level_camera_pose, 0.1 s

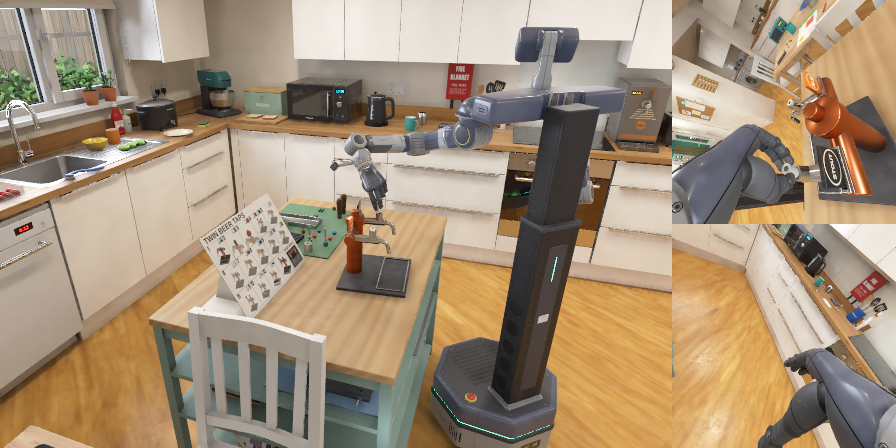R 951 622 1986, 0 100 0, -35 0 94, 96, tips 15 -12 123, 21 106 124, 4 106 125, -13 107 122, -28 104 102. L 144 627 1524, 33 94 3, -20 4 98, 8, tips 15 -36 124, 24 -58 125, 6 -58 125, -10 -43 56, -22 -42 51. Base. Camera 877, 0 42 91, 100 0 0
R738655746500600500465500594096t500500500i500500500m500500500r500500500l500500500 L536657631533594503480504598008t500500500i500500500m500500500r500500500l500500500 B500500500

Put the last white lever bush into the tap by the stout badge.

L536657631533594503480504598000t502491497i498508497m500504498r500501500
